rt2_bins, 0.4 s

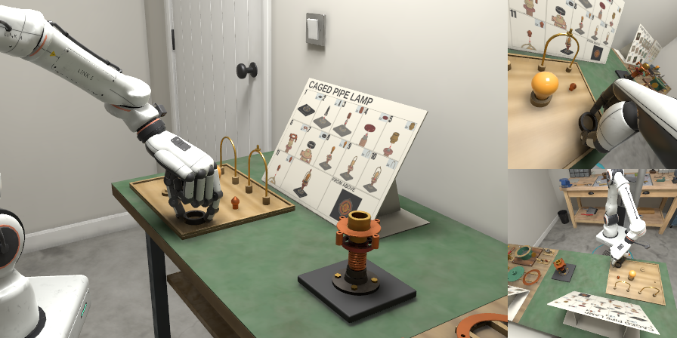R 401 300 30, -1 0 -100, 92 -38 -1, 26, tips 22 34 177, 21 102 178, 9 61 98, -14 57 88, -30 57 79. Camera 477 -853 554, 5 94 -35, 100 -6 -1

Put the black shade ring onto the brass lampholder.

0 128 128 130 128 128 128 234 128 128 128 128 128 128 128 128 125 128 129 125 127 129 126
